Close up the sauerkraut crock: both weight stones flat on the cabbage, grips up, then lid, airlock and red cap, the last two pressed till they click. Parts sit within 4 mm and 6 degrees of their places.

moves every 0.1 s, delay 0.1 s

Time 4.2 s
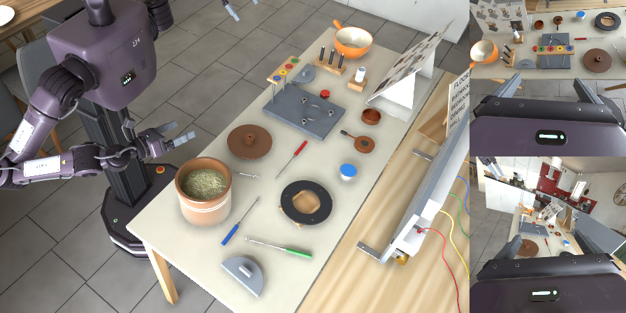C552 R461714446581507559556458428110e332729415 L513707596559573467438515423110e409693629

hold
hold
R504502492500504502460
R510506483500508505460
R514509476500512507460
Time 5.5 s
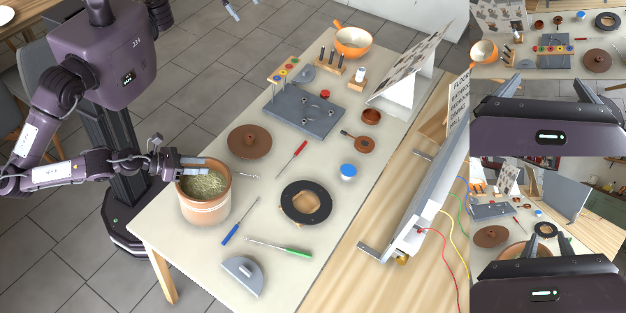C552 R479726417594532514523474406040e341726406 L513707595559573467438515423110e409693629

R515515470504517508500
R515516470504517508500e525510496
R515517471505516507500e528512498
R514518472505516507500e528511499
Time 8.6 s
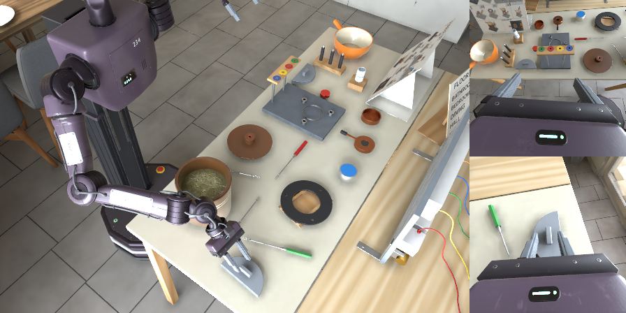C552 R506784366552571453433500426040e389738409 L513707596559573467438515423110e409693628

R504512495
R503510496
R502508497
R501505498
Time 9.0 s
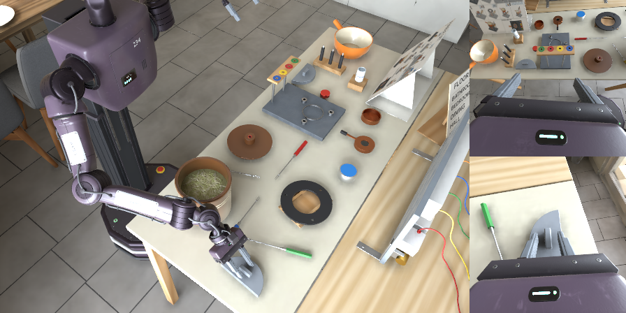C552 R508789364552571453433500426040e392737409 L513707596559573467438515423110e409693628

hold
hold
R499499500500500499500
hold
hold
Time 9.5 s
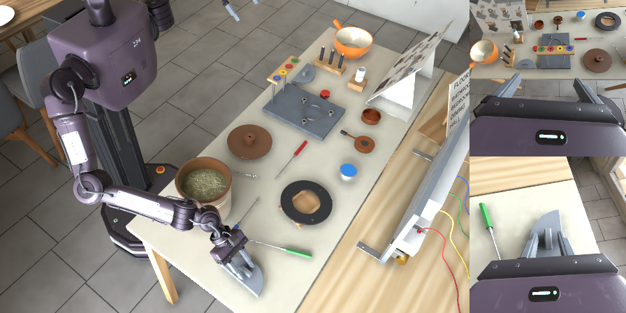C552 R508790364553571453433500425040e393737409 L513707596559573467438515423110e409693628

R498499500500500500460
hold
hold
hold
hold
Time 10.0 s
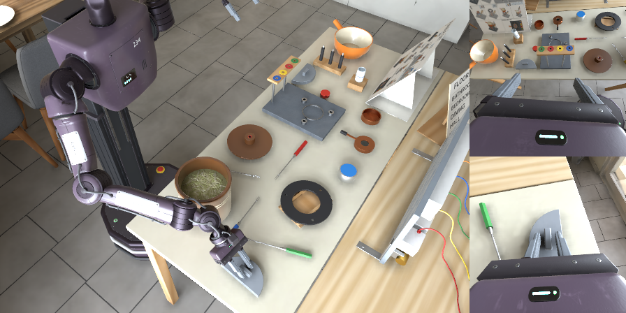C552 R508790364553571453433500425023e392737409 L513707596559573467438515423110e409693628

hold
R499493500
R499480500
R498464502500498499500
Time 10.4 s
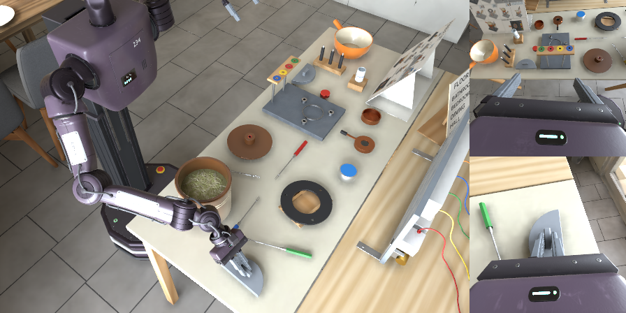C552 R508790364553571453433500425014e392737409 L513707596559573467438515423110e409693628

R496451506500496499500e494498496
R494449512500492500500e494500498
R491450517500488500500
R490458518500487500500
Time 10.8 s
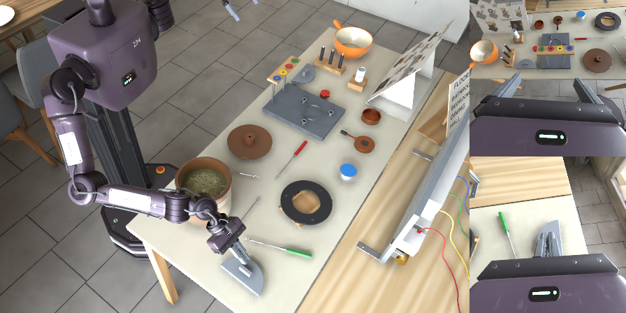C552 R507771367556570456438500421000e389737407 L513707596559573467438515423110e408693628

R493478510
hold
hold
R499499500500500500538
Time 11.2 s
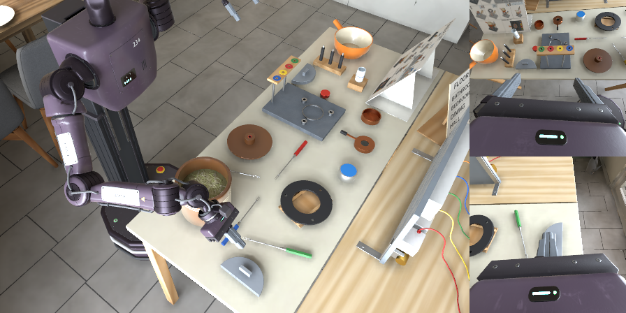C552 R505760371560570463447500415000e388736407 L513707596559573467438515423110e409693629

hold
R498499500
hold
hold
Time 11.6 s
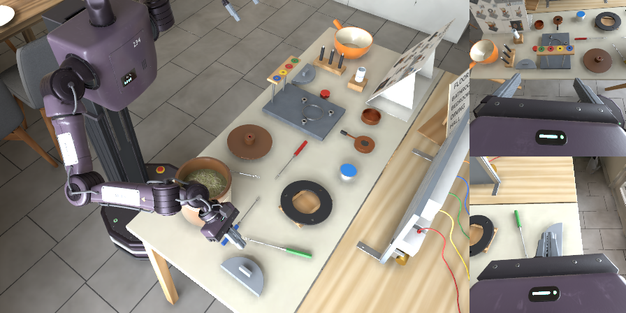C552 R505760371560570463447500415008e388736407 L513707596559573467438515423110e409693628

hold
hold
hold
R499501500
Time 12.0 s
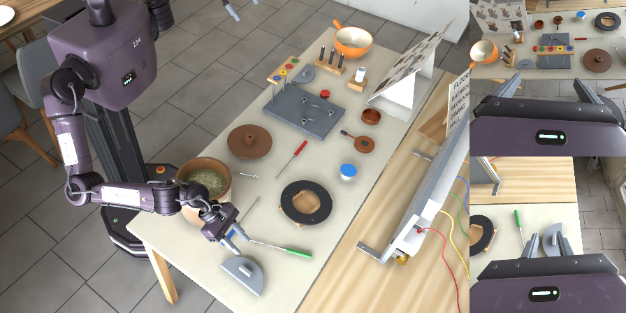C552 R505760371560570463447500415038e388736407 L513707596559573467438515423110e409693628

R499510497500501500500
R499522494500503500500
R500533492500504500500
R500539491500505500500
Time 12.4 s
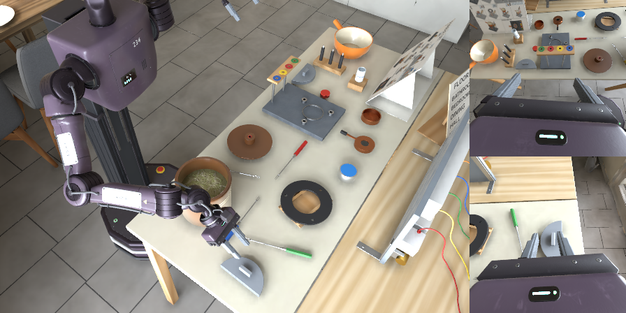C552 R505767370559571461445500417038e387737407 L513707596559573467438515423110e409693628

R501540491500504500500
R503537493500503500500
R505528494
R505519495
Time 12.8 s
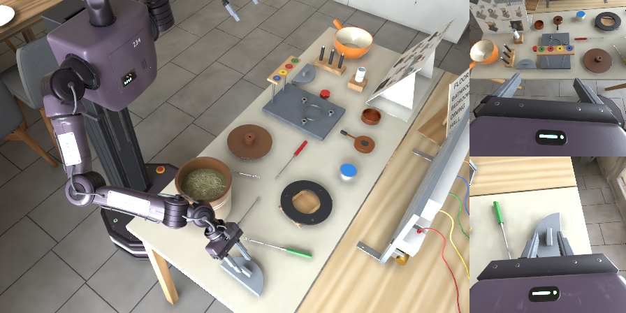C552 R506782366556571458441500420038e388737408 L513707595559573467438515423110e409693629

R505514496
R503511496
R502506497
hold
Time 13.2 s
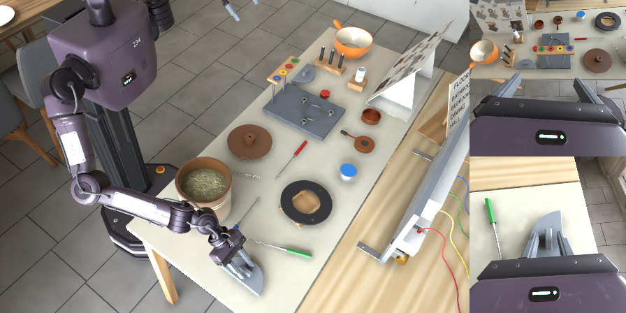C552 R509790364556571458440500420038e391737409 L513707596559573467438515423110e409693628

hold
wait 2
R499499500500500499462
hold
R499500500500500500500
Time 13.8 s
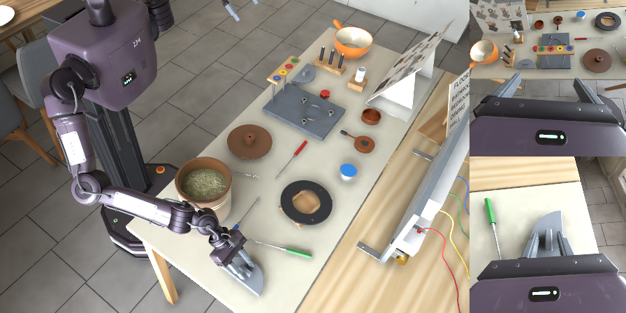C552 R509790364557571458440500420038e392737409 L513707596559573467438515423110e409693628

Re502502503
hold
R499499501
hold
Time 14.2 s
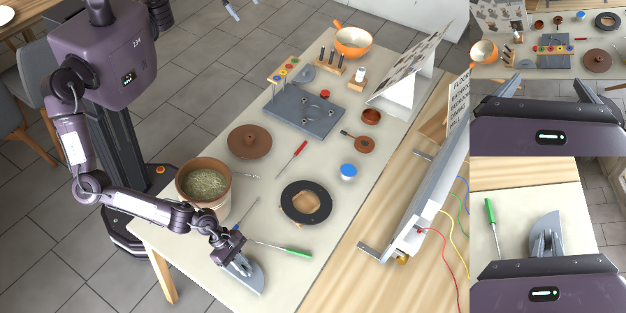C552 R509790364557571458440500420014e392738409 L513707596559573467438515423110e409693628

hold
R498493500
R498481501
R498465501500498499500
R497454505500496499500
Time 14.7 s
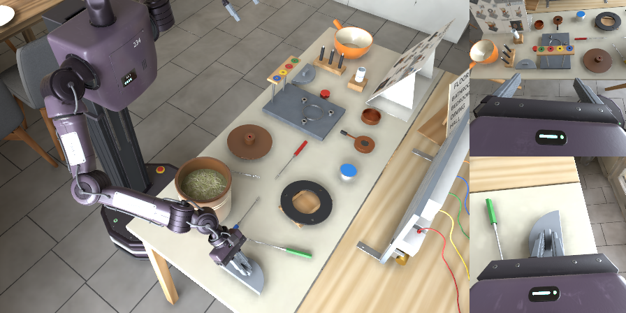C552 R509787364556571458440500420014e391737409 L513707595559573467438515423110e409693628

R494449509500494500500e496496495
R492447515500491500500e496498497
R489451520500487500500
R486455524500484499500
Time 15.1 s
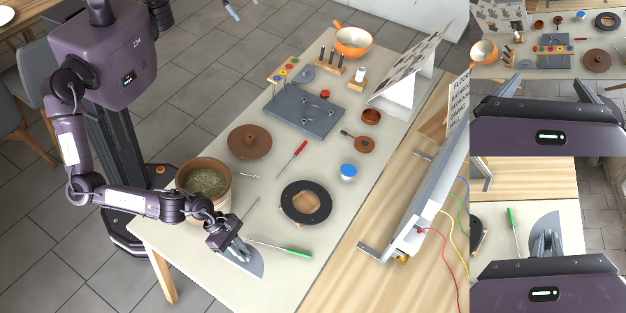C552 R507767368560571464448500414014e388736406 L513707596559573467438515423110e408693628

R485461527500482499500
R484468529500482500500
R483474529500482500500
R483479529500481500500
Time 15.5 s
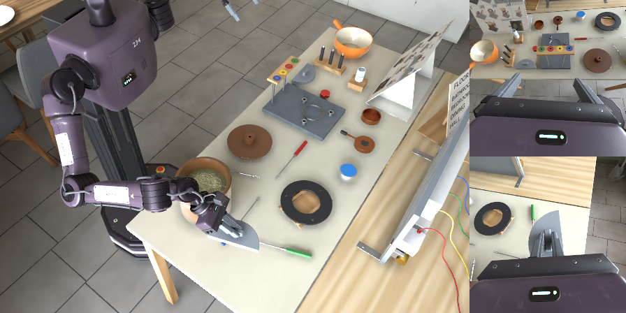C552 R501751380568571480472500404014e386734404 L513707595559573467438515423110e409693628

R483482529500481500500e489490490
R483484529500481500500e484483485
R483486529500481500500e482479483
R482488529500481499500e481478484
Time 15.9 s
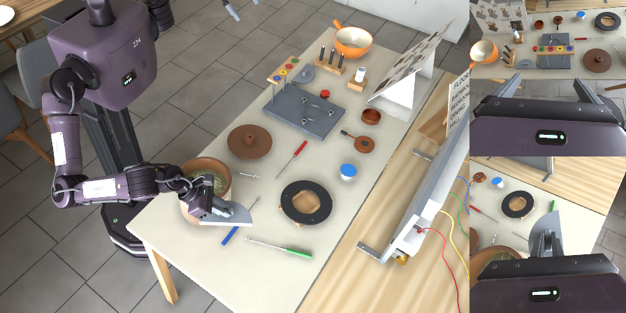C552 R494743393571571499499500400014e381729400 L513707595559573467438515423110e409693628

R482490529500482499500e481479486
R482492529500482500500e483478488
R482493530500481500500e485478489
R481495529501481500500e486477490
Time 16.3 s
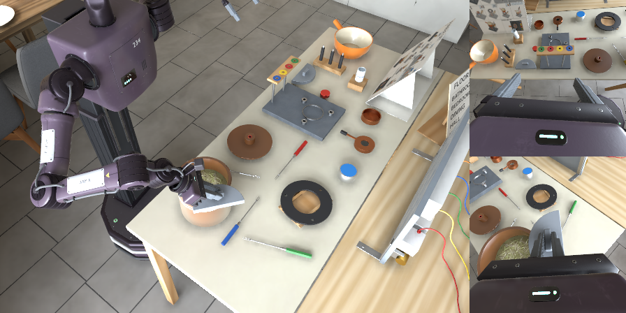C552 R487740405568571518527499404014e372720394 L513707595559573467438515423110e409693629

R481496529501481500500e488480492
R481497529500481499500e492485495
R481499529500481499500e494487496
R481500528500482500500e497490497
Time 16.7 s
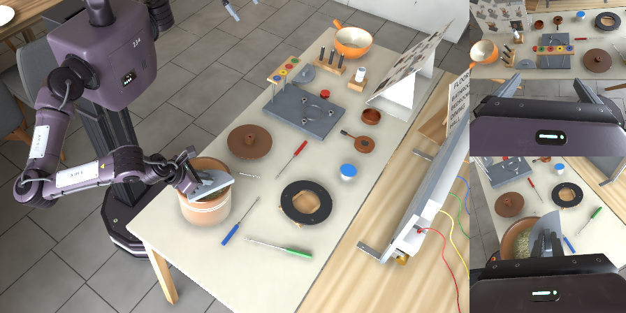C552 R479739418560571537553500415014e367712390 L513707595559573467438515423110e409693629

R480503527500482500500e500495498
R481505526500482500500e500495498
R484507523501485500500e500495498
R488509516501489499500e499499500
